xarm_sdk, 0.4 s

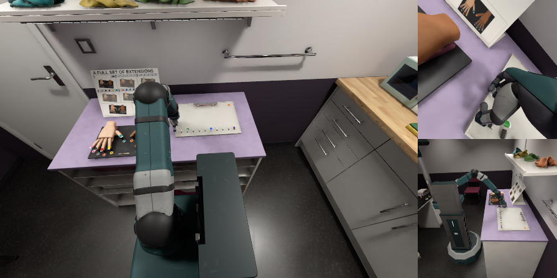R 107 -611 12, -2 24 -97, 6 -97 -24, 19, tips 17 23 107, 17 70 108, 6 43 74. Base. Head -94 52. Camera -65 97 781, -4 -62 -78, -100 7 0
arm.set_servo_cartesian([107.1, -611.3, 12.0, -166.3, 0.2, 3.4])
arm.set_gripper_position(167)
arm.move_thumb(16.9, 23.1, 106.6)
arm.move_index(16.9, 70.5, 107.6)
arm.move_middle(6.3, 43.4, 74.5)
base.move(0.0, 0.0, 0.0)
head.move(-93.8, 51.6)

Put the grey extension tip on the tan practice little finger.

arm.set_servo_cartesian([99.6, -612.0, 12.5, -166.3, 0.1, 2.6])
arm.move_thumb(16.9, 23.0, 106.6)
arm.move_index(16.5, 70.7, 108.2)
arm.move_middle(6.3, 43.4, 75.1)
